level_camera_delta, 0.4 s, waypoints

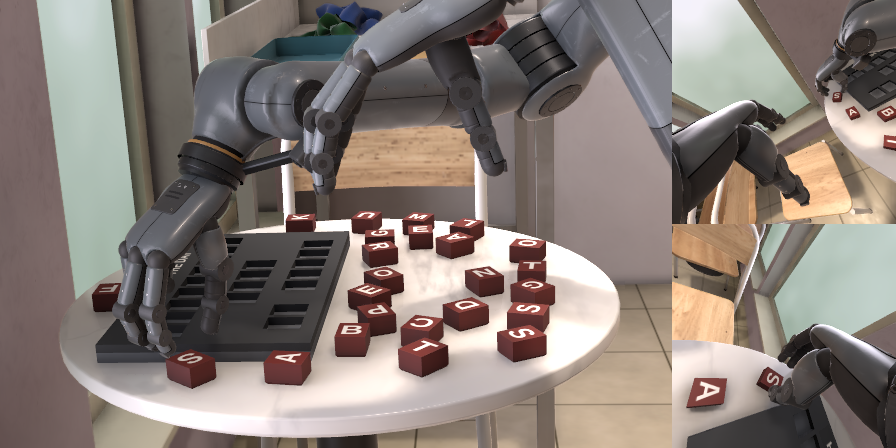R -159 368 948, 0 100 1, -71 1 -71, 39, tips 17 20 123, 26 75 125, 6 75 124, -13 41 66. L 41 184 772, 0 100 0, 100 0 0, 96, tips 17 13 122, 29 -106 123, 6 -107 125, -18 -107 121. Base. Camera 419, -2 28 96, 100 6 0

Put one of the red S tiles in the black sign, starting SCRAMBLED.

R498506496499500501507t500496500i501503500m500502501r500500501 L500500501 B500500500
